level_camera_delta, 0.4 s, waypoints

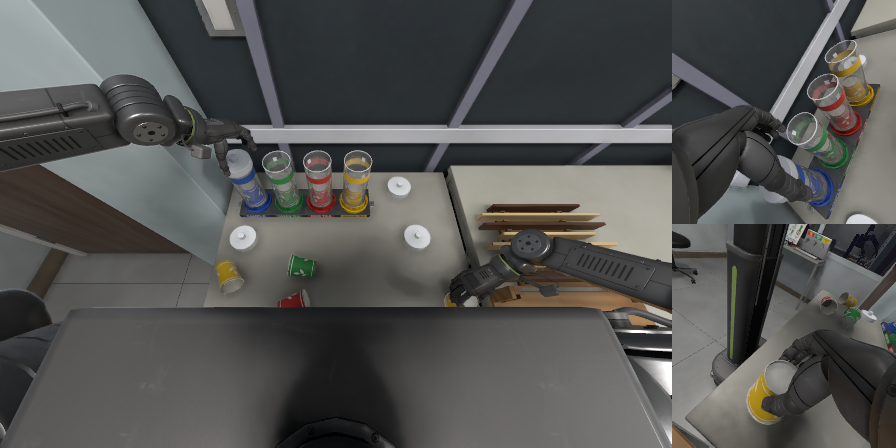R 345 614 84, 6 94 -34, -99 1 -16, 45, tips 13 9 105, 18 65 105, 3 67 105, -11 61 102, -23 63 91. L -220 387 364, 0 100 0, -48 0 -88, 75, tips 13 5 104, 18 -83 105, 3 -83 105, -10 -83 102, -23 -82 89. Base. Head 0 63. Camera 649, 0 89 45, 100 0 0

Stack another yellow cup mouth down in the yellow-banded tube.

R413409590500523500485t500504500i500498500m500499500r500499500l500500500 L500500500t500499500i500500500m500500500r500500500l500499500 B500500500 E500499
